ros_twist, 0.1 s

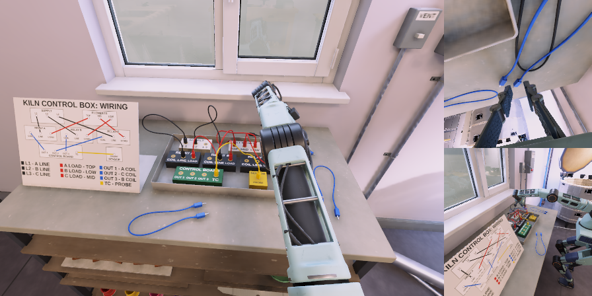R 718 -133 44, -4 -67 -74, 100 -6 -1, 30. Base. Camera 5 142 589, 77 6 -63, 8 -100 0

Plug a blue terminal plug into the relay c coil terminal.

twist: {linear: {x: 0.003, y: -0.026, z: -0.040}, angular: {x: 0.00, y: 0.01, z: -0.09}}
gripper: {position: 0.030}
cmd_vel: {linear: {x: 0.000, y: 0.000}, angular: {z: 0.00}}
